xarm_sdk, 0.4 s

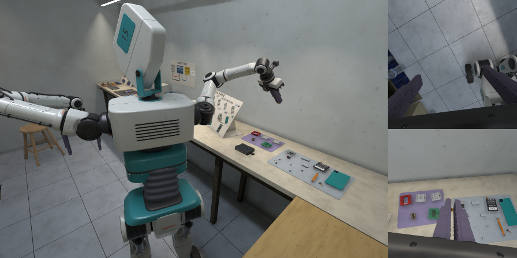R 68 -720 1158, 5 -67 -74, -100 -7 0, 6. L 287 327 915, 0 0 -100, 0 -100 0, 128. Base. Camera -710 118 1446, 84 -34 -42, -37 -93 2
right.set_servo_cartesian([68.2, -720.4, 1158.4, -179.8, -42.2, -86.2])
right.set_gripper_position(41)
left.set_servo_cartesian([287.4, 327.3, 914.8, -180.0, -0.1, 0.0])
left.set_gripper_position(850)
base.move(0.0, 0.0, 0.0)

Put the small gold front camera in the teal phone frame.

right.set_servo_cartesian([70.4, -719.8, 1158.4, -179.9, -42.2, -86.1])
right.set_gripper_position(45)
left.set_servo_cartesian([286.7, 328.0, 914.8, -180.0, 0.0, 0.0])
base.move(37.2, 3.3, 10.3)
